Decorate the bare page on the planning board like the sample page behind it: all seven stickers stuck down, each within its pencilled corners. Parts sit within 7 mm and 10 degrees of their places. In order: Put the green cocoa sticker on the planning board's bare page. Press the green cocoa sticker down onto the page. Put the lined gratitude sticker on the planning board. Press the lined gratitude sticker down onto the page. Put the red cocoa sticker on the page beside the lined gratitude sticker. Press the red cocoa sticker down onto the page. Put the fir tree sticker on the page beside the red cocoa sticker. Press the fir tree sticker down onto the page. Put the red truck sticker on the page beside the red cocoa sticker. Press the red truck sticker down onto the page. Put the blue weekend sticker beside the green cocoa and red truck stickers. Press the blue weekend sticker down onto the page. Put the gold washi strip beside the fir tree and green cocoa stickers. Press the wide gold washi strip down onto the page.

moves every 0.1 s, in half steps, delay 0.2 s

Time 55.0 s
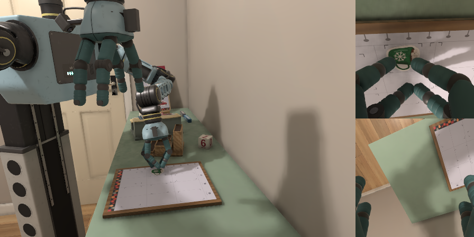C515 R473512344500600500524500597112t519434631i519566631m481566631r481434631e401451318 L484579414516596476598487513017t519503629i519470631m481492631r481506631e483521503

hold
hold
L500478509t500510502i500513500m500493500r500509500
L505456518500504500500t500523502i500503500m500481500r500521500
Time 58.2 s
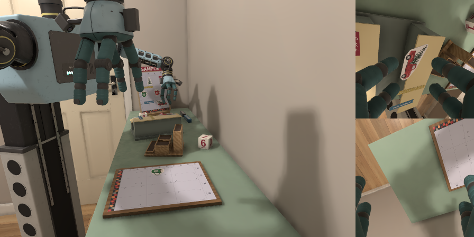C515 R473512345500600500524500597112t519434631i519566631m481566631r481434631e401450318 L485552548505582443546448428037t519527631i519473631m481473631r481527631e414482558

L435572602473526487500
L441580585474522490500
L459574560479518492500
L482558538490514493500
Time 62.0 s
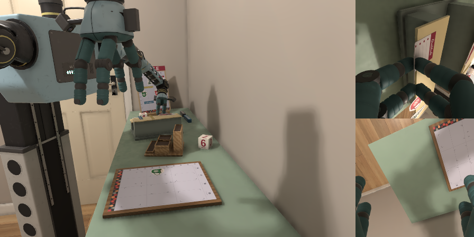C515 R473512345500600500524500597112t519434631i519566631m481566631r481434631e401450318 L473574565498566425522427436000t519505630i519494631m481496631r481507631e438492557

hold
L497498496
hold
hold
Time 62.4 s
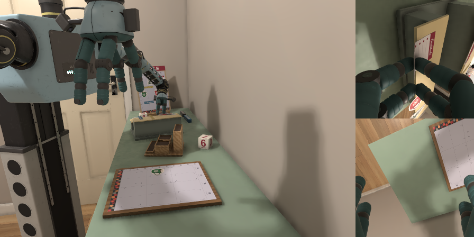C515 R473512345500600500524500597112t519434631i519566631m481566631r481434631e401450318 L473574565498566425522427436000t519505630i519494631m481496631r481507631e438492557

hold
L498484499
L499468497
Re499500502 L503448488503500499500e454472509
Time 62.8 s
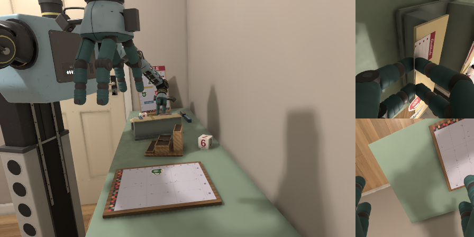C515 R473512345500600500524500597112t519434631i519566631m481566631r481434631e401450318 L473574565498566425522427436000t519505630i519494631m481496631r481507631e437491557

L510432476504498500500
L520420450508492502500
L532412425512486503500
L542416400515482505500
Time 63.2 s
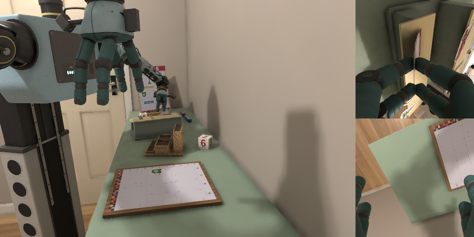C515 R473512345500600500524500597112t519434631i519566631m481566631r481434631e401450318 L474566562498567426523428435000t519505630i519494631m481496631r481507631e428486558

L546424387516480508500
L549436377516478508500
L549446373516476508500
L548454370515474510500
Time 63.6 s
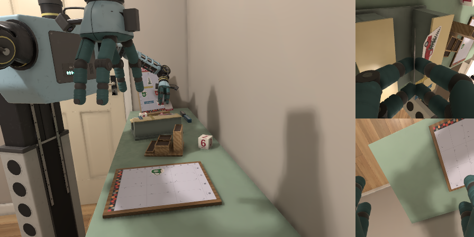C515 R473512345500600500524500597112t519434631i519566631m481566631r481434631e401450318 L481553547502574432531435431000t519505630i519494631m481496631r481507631e416477557

L545460366514472509500
L544466364513470511500
L545470362511470510500e529490501
L543476361511470510500e543500503
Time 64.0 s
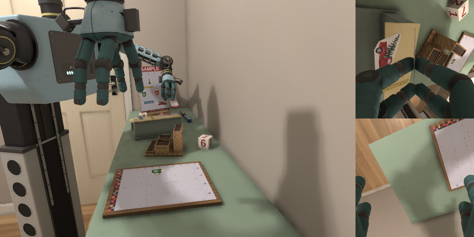C515 R473512345500600500524500597112t519434631i519566631m481566631r481434631e401450318 L490546526507580441545444430000t519505630i519494631m481496631r481507631e415472556

L543480361509470509500
L542486360509468509500
L540490359507468508500
L538494358505466507500
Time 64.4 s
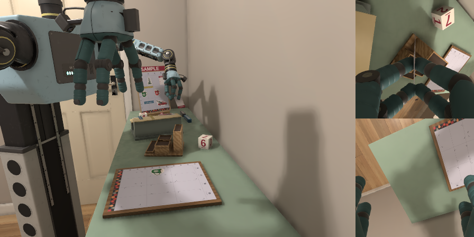C515 R473512344500600500524500597112t519434631i519566631m481566631r481434631e401450318 L497542504512585449559453435000t519505630i519494631m481496631r481507631e424472557

L538496358505466507500
L538500358503466508500
L536504357503466508500
L536508357502466505500e638624436
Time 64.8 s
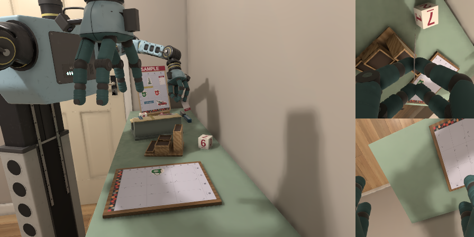C515 R473512344500600500524500597112t519434631i519566631m481566631r481434631e401450318 L504541482516588456572459444000t519505630i519494631m481496631r481507631e442483556

L534512357502466505500
L530516357503466504500
L525520357501466503500
L524524356501468503500
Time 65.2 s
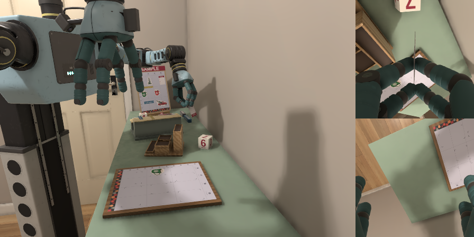C515 R473512345500600500524500597112t519434631i519566631m481566631r481434631e401450318 L510543459520590461583463458000t519505630i519494631m481496631r481507631e463502544

L523528358501468503500
L520534358501468503500
L517538359502470501500
L514544362500470500500
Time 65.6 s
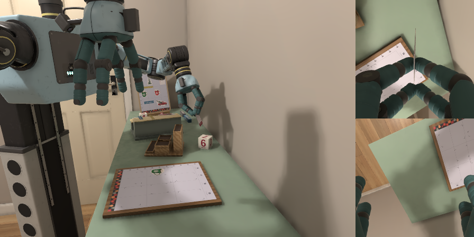C515 R473512344500600500524500597112t519434631i519566631m481566631r481434631e401450318 L515546436525591466590465474000t519505630i519494631m481496631r481507631e479513523

L511546363500472500500
L510552365500472500500
L508554366500474500500
L504560368501476498500
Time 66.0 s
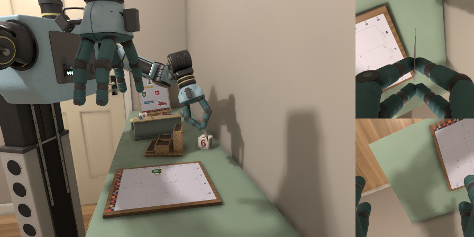C515 R473512344500600500524500597112t519434631i519566631m481566631r481434631e401450318 L519553413530591471594466490000t519505630i519494631m481496631r481507631e485519500

L498564372501478498500
L491570378501478498500
L485572388499480497500
L473566414499486497500
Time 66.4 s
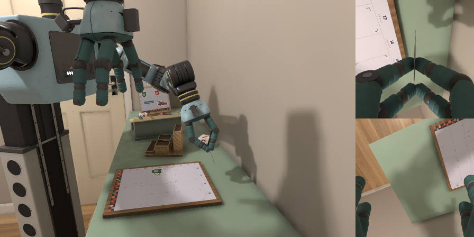C515 R473512344500600500524500597112t519434631i519566631m481566631r481434631e401450318 L520563392533591476594467503000t519505630i519494631m481496631r481507631e483520476

L460554440499492497500
L449540468499496502500
L443530485497498510500
L444528493496500522500
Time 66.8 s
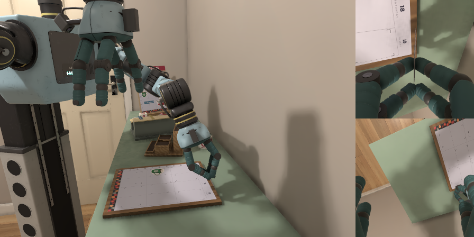C515 R473512344500600500524500597112t519434631i519566631m481566631r481434631e401450318 L516573377536591479593466512000t519505630i519494631m481496631r481507631e477522464

L449530495495500533500
L462530497495500538500
L474528498497500534500
L486518502498500523500
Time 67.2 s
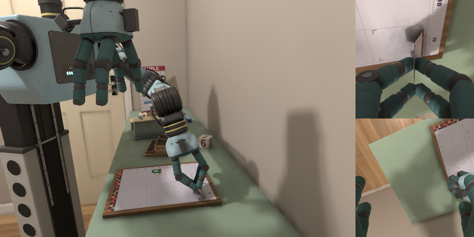C515 R473512344500600500524500597112t519434631i519566631m481566631r481434631e401450318 L507578376524594477597478513000t519505630i519494631m481496631r481507631e475525463

L492508503
hold
hold
hold
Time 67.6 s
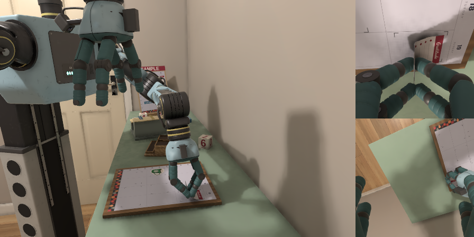C515 R473512344500600500524500597112t519434631i519566631m481566631r481434631e401450318 L504581375512596476599491513000t519505630i519494631m481496631r481507631e475525462

hold
hold
L500498504
hold
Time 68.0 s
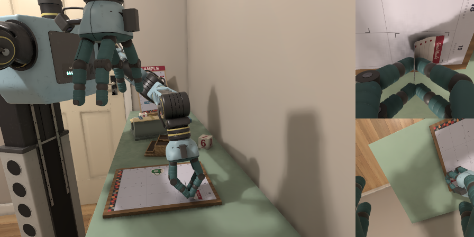C515 R473512344500600500524500597112t519434631i519566631m481566631r481434631e401450318 L504581375512596476599491513000t519505630i519494631m481496631r481507631e475525462

hold
hold
L501506507497502514500
L505512509495502529500
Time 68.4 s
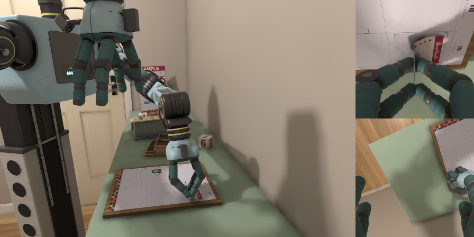C515 R473512344500600500524500597112t519434631i519566631m481566631r481434631e401450318 L505581376512596476599491513000t519505630i519494631m481496631r481507631e475525462

L506516510495500538500
L509516509495500538500
L507514508495500533500
L504514506496500527500t500493497i500517491
